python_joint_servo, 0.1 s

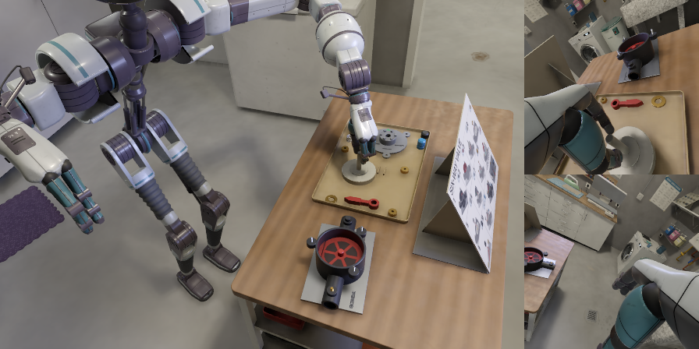R joints 103 94 -42 126 -88 88 -146, 496 -455 1293, 0 0 -100, 100 0 0, 119, tips 21 -14 152, 30 130 154, 6 130 155. L joints 103 74 -96 114 74 -39 11, 654 320 893, -1 0 -100, -82 57 0, 16, tips 21 -33 153, 23 -83 155, 9 -54 93. Torso joints 464. Base. Camera 1124 -569 1795, -52 49 -69, 76 64 -12
right.servo_j([1.804, 1.644, -0.740, 2.206, -1.535, 1.528, -2.555])
right.gripper.move(0.119)
right.move_thumb(0.021, -0.014, 0.152)
right.move_index(0.030, 0.130, 0.154)
right.move_middle(0.006, 0.130, 0.155)
left.servo_j([1.804, 1.285, -1.678, 1.988, 1.283, -0.688, 0.185])
left.gripper.move(0.016)
left.move_thumb(0.021, -0.033, 0.153)
left.move_index(0.023, -0.083, 0.155)
left.move_middle(0.009, -0.054, 0.093)
torso.move(0.464)
base.move(0.000, 0.000, 0.000)

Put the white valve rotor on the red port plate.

right.servo_j([1.802, 1.644, -0.742, 2.207, -1.536, 1.526, -2.555])
left.servo_j([1.821, 1.280, -1.713, 1.981, 1.274, -0.668, 0.193])
left.move_thumb(0.021, -0.032, 0.153)
left.move_index(0.023, -0.083, 0.154)
left.move_middle(0.009, -0.054, 0.092)
